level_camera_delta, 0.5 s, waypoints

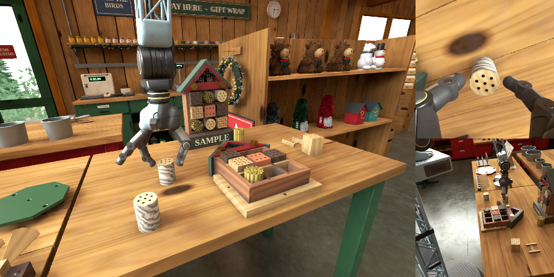R -142 249 531, -3 100 0, -100 -3 0, 61, tips 0 -44 175, 30 124 157, 0 41 178, -30 125 157. Base. Camera 325, -2 33 94, 100 5 0

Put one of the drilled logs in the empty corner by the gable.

R500501500500500500484t500508500i500500500m500491500r500499500 B500500500
